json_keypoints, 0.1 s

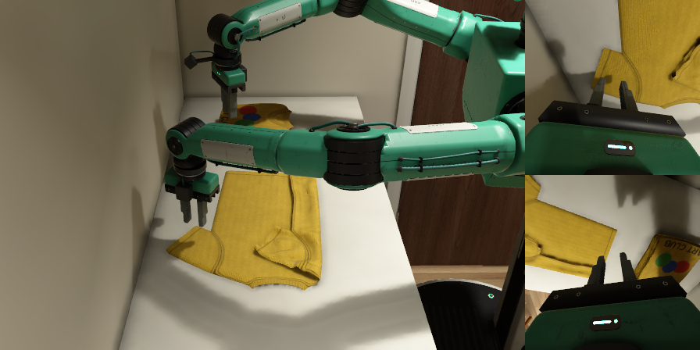R 742 -43 197, 0 0 -100, 53 -85 0, 28. L 776 251 70, 0 0 -100, -96 27 0, 28. Base. Camera 492 1264 862, 11 -83 -54, -99 -12 -1
{"right": {"points": [741.8, -42.5, 316.9, 728.8, -22.3, 196.9, 754.4, -63.0, 196.9]}, "left": {"points": [775.2, 251.4, 190.5, 752.7, 257.8, 70.4, 798.6, 244.8, 70.6]}, "base": [0.0, 0.0, 0.000]}

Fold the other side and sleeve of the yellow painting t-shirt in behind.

{"right": {"points": [743.8, -40.8, 296.9, 728.1, -22.5, 176.9, 758.9, -59.6, 176.9]}, "left": {"points": [780.3, 252.4, 188.2, 757.9, 259.3, 68.1, 803.3, 245.2, 68.2]}, "base": [0.1, -0.2, 0.000]}
